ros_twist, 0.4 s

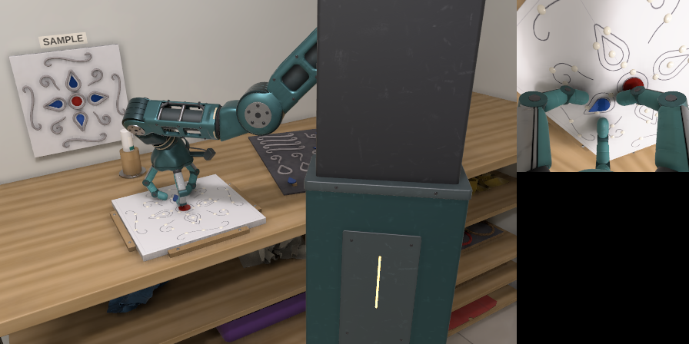R 132 469 16, 0 0 -100, -92 39 0, 45, tips 0 -31 138, 26 15 137, -27 15 137. Base. Camera -808 30 538, 89 22 -41, 22 -97 -4

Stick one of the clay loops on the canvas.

twist: {linear: {x: 0.001, y: -0.002, z: 0.016}, angular: {x: 0.00, y: 0.00, z: 0.00}}
gripper: {position: 0.047}
thumb: {thumb_x: 0.000, thumb_y: -0.001, thumb_z: -0.003}
index: {index_x: 0.000, index_y: 0.000, index_z: 0.000}
middle: {middle_x: 0.000, middle_y: 0.000, middle_z: 0.000}
cmd_vel: {linear: {x: 0.000, y: 0.000}, angular: {z: 0.000}}
